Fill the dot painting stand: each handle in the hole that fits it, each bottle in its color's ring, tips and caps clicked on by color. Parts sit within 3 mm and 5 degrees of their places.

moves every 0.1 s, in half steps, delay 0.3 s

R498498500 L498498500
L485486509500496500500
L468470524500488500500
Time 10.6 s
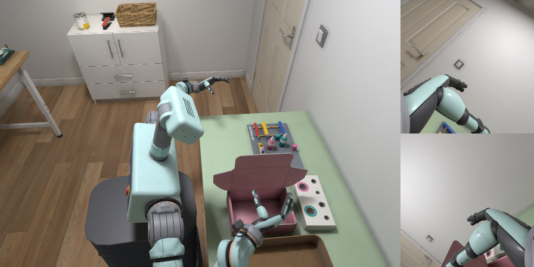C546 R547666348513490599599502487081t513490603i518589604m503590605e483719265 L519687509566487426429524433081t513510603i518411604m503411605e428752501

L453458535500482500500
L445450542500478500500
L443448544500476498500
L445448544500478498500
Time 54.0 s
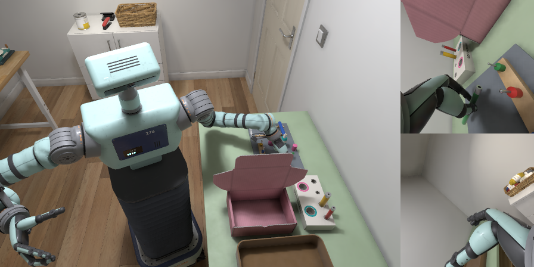C546 R419636308599490511511502401081t513490603i518589604m503590605e317673359 L592739441532594515448504585001t513470605i514450606m505463557e508720487

L518474471473480514500
L518474471473480514500
L520472471473480514500
L520474473473480514500
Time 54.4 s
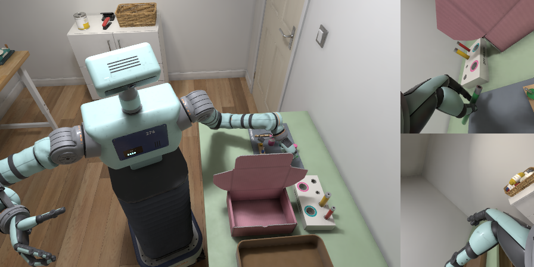C546 R420636308599490511511502401081t513490603i518589604m503590605e317673359 L596735434521598501436513576001t513470605i514450606m505463557e514721484

L518474473473482514500
L518474473473482514500
L518476473473480514500
L518476473473480514500e516510471
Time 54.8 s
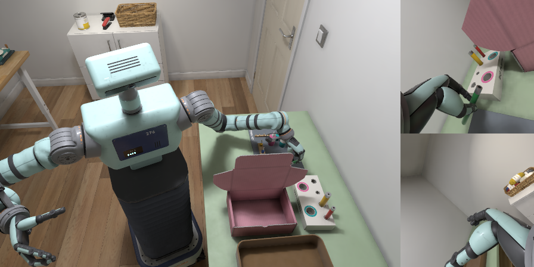C546 R420636308599490511511502401081t513490603i518589604m503590605e317673359 L601729426510598480422520560001t513470605i514450606m505463557e521721479

L518474473473480514500e516510469
L518474473473480514500e514508471
L516476473473480514500
L516478473473480514500
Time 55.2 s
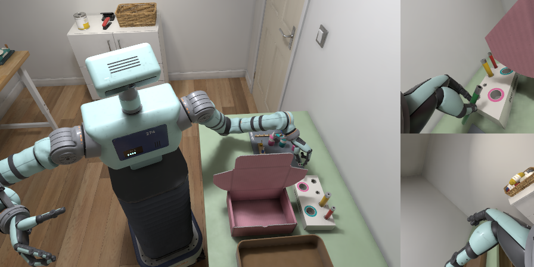C546 R420636308599490511511502401081t513490603i518589604m503590605e317673359 L605724419504592461412521543001t513470605i514450606m505463557e525723473

L518480473473480514500
L518480473473480514500t502493498i500507498
L516484473473480514500i500506498
L516488473473480516500m500500499
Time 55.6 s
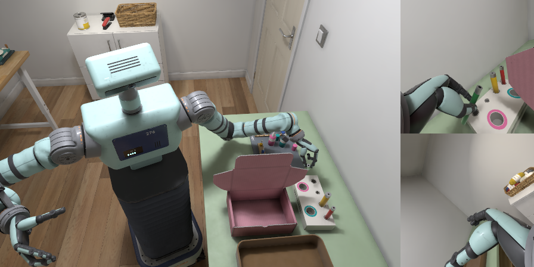C546 R420636308599490511511502401081t513490603i518589604m503590605e317673359 L608719413501584446405519527001t513470605i514450606m505463557e527724469

L516494471473480516500i501506499
L516500471473480514500e494518449
L516512473473480514500
L516520473473480514500t500494498
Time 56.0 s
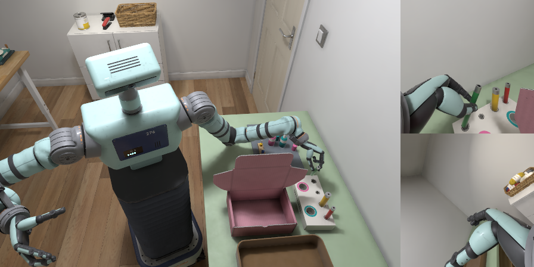C546 R420636308599490511511502401081t513490603i518589604m503590605e317673359 L613716406502569428401509507001t514470605i513450605m505463556e529726459

L512526479477482510500
L509528485483488507500
L505516492492494503500
L500502498498498502500
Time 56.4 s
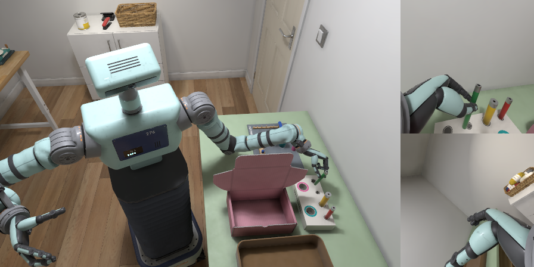C546 R420636308599490511511502401081t513490603i518589604m503590605e317673359 L616718399506555417400499493001t514470605i513450606m505463556e527729451

hold
hold
L500498504
hold
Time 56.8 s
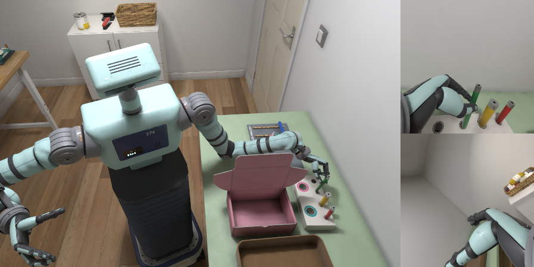C546 R420636308599490511511502401081t513490603i518589604m503590605e317673359 L618722397509549413401495487001t514470605i513450606m505463556e525731446

L498498502500500496500
L498496502499500490500
L498496502497500486500
L498498502497500484500
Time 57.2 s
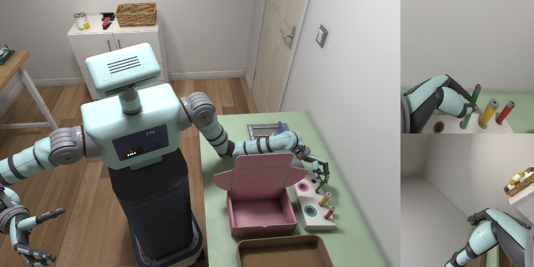C546 R420636308599490511511502401081t513490603i518589604m503590605e317673359 L618722397509549413401495487001t514470605i513450606m505463556e525731447

L498502502499500488500
L498506502
L500510502
L500510502
